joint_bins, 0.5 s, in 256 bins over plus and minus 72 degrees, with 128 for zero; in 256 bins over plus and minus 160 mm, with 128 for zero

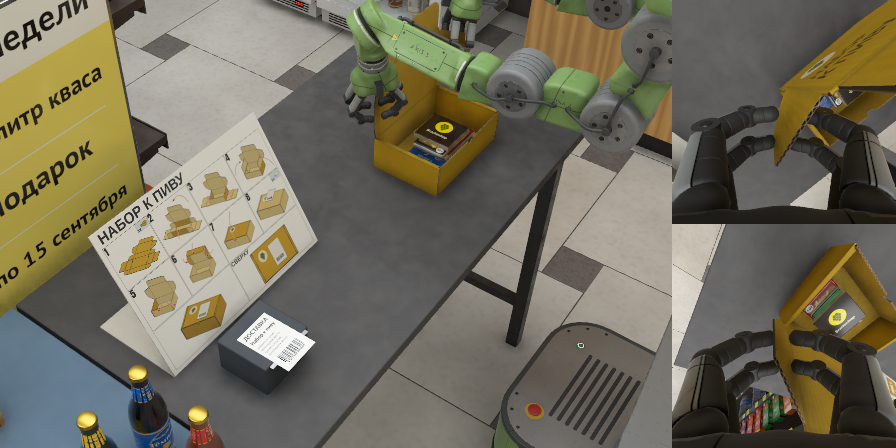R joints -3 16 51 36 149 122 13, 616 -125 171, 6 19 -98, -64 76 11, 12, tips 18 -15 131, 18 13 131, -18 15 131, -18 -13 131. L joints 4 14 61 24 52 -117 87, 616 175 172, 7 -22 -97, -64 -75 13, 12, tips 18 15 131, 18 -13 130, -18 -17 132, -18 13 130. Torso joints 795. Base. Camera -211 1406 1298, 43 -57 -70, -80 -61 0

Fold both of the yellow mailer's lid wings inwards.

121 109 130 155 124 123 192 18 128 129 128 128 128 128 128 127 127 128 128 128 121 101 150 137 112 143 182 19 128 127 127 128 128 128 128 130 128 128 128 128 128 128 128 128
